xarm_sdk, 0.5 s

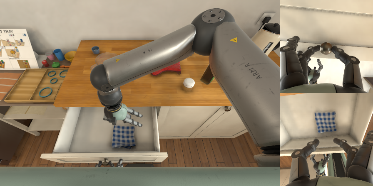R 363 100 966, 0 0 -100, 0 -100 0, 39, tips 0 -29 145, 23 103 129, 0 27 147, -23 101 131. L 195 169 839, 94 0 -34, 0 100 -1, 28, tips 0 23 144, 23 -77 145, 0 -22 146, -23 -78 145. Base. Head 0 55. Camera 125 2 1541, 57 0 -82, 0 -100 0
right.set_servo_cartesian([363.2, 100.2, 966.1, -179.8, -0.2, 0.1])
right.set_gripper_position(260)
right.move_thumb(0.0, -29.0, 144.9)
right.move_index(23.0, 102.6, 129.3)
right.move_middle(0.0, 27.3, 146.6)
right.move_ring(-23.0, 100.9, 130.8)
left.set_servo_cartesian([194.8, 169.2, 838.8, -178.6, 69.8, -178.7])
left.set_gripper_position(187)
left.move_thumb(0.0, 23.0, 144.2)
left.move_index(23.0, -77.5, 144.8)
left.move_middle(0.0, -22.4, 145.8)
left.move_ring(-23.0, -77.9, 145.4)
base.move(0.0, 0.0, 0.0)
head.move(0.1, 55.0)

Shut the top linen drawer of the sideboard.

right.set_servo_cartesian([370.8, 8.9, 996.6, -180.0, 0.1, -10.7])
right.move_thumb(0.0, -29.5, 144.8)
right.move_index(23.0, 102.7, 129.5)
right.move_middle(0.0, 27.9, 146.5)
right.move_ring(-23.0, 103.0, 129.4)
left.set_servo_cartesian([277.9, 170.7, 839.1, -179.0, 70.0, -178.8])
left.set_gripper_position(12)
left.move_thumb(0.0, 3.9, 138.2)
left.move_index(23.0, -77.6, 144.7)
left.move_middle(0.0, 6.6, 134.7)
left.move_ring(-23.0, -77.8, 145.5)
base.move(0.0, 0.1, 0.0)
